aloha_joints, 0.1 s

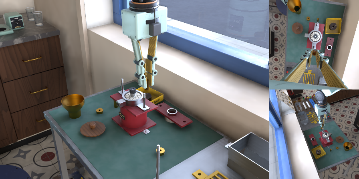R joints 50 41 87 0 51 40, 592 -661 222, 1 -2 -100, 100 1 1, 17. Torso joints 163. Base. Camera 67 -1357 677, 49 72 -49, 82 -57 -2
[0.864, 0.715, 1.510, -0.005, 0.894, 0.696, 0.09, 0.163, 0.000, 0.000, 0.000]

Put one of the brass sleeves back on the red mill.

[0.862, 0.722, 1.522, -0.001, 0.895, 0.696, 0.00, 0.163, 0.000, 0.000, 0.000]
